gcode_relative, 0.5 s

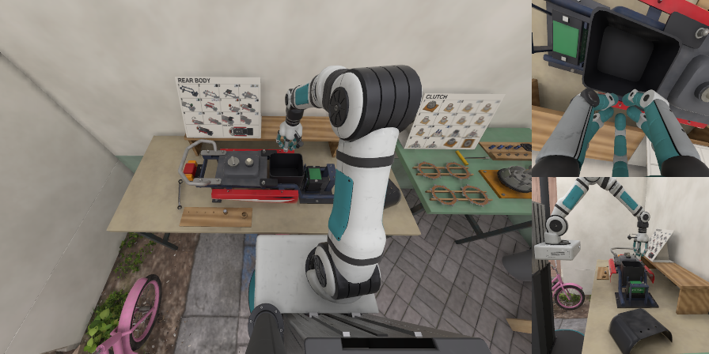R 600 82 270, 2 3 -100, 60 80 3, 21, tips 0 -19 146, 18 -5 146, 11 15 146, -11 15 146, -18 -6 147. Base. Head 0 57. Camera 12 187 906, 54 0 -84, 0 -100 0

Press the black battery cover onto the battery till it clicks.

G91 G1 X16.9 Y135.9 Z-7.5 A0.0 B-0.8 C9.6 S21.9
